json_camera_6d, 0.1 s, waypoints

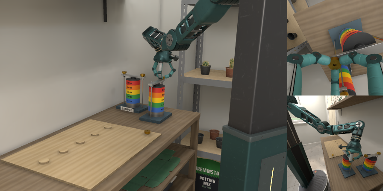R 98 -88 1592, -2 97 25, -97 4 -23, 22, tips 0 -20 135, 17 10 135, -17 10 134. Base. Camera 509, 2 -97 -25
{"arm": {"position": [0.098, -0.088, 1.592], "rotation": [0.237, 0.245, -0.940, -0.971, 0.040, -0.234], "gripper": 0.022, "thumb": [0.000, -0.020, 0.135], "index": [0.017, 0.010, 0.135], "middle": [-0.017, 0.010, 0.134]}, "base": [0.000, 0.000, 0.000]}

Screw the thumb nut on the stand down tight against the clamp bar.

{"arm": {"position": [0.098, -0.087, 1.594], "rotation": [0.148, 0.243, -0.959, -0.989, 0.025, -0.146], "gripper": 0.007, "thumb": [0.000, -0.010, 0.128], "index": [0.001, 0.002, 0.123], "middle": [-0.002, 0.002, 0.124]}, "base": [0.000, 0.000, 0.000]}
